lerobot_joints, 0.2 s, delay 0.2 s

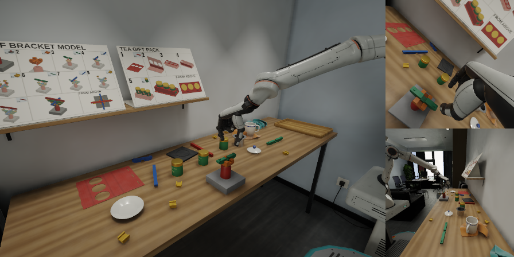R joints -44 19 95 -48 44 44, 588 415 194, 3 -4 -100, 98 19 3, 33, tips 21 28 177, 21 105 178, 9 61 104, -14 57 93, -31 56 83. Torso joints 478. Base. Camera 16 998 536, 78 -52 -34, -56 -83 -1
{"j1.pos": -43.9, "j2.pos": 19.4, "j3.pos": 95.2, "j4.pos": -47.9, "j5.pos": 44.5, "j6.pos": 44.3, "grip.pos": 24, "thumb_x.pos": 21.2, "thumb_y.pos": 28.3, "thumb_z.pos": 176.9, "index_x.pos": 21.5, "index_y.pos": 105.1, "index_z.pos": 178.4, "middle_x.pos": 9.1, "middle_y.pos": 60.8, "middle_z.pos": 104.3, "ring_x.pos": -14.4, "ring_y.pos": 57.5, "ring_z.pos": 93.2, "little_x.pos": -30.9, "little_y.pos": 56.0, "little_z.pos": 83.5, "t1.pos": 477.8, "forward.pos": 0.0, "left.pos": 0.0, "turn_left.pos": 0.0}

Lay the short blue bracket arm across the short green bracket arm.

{"j1.pos": -38.2, "j2.pos": 25.1, "j3.pos": 86.0, "j4.pos": -38.1, "j5.pos": 41.2, "j6.pos": 15.8, "grip.pos": 54, "thumb_x.pos": 21.1, "thumb_y.pos": -0.7, "thumb_z.pos": 177.0, "index_x.pos": 20.9, "index_y.pos": 133.4, "index_z.pos": 178.4, "middle_x.pos": 9.1, "middle_y.pos": 62.0, "middle_z.pos": 105.3, "ring_x.pos": -14.5, "ring_y.pos": 57.6, "ring_z.pos": 92.7, "little_x.pos": -29.8, "little_y.pos": 55.6, "little_z.pos": 84.9, "t1.pos": 477.8, "forward.pos": 0.0, "left.pos": 0.0, "turn_left.pos": 0.0}
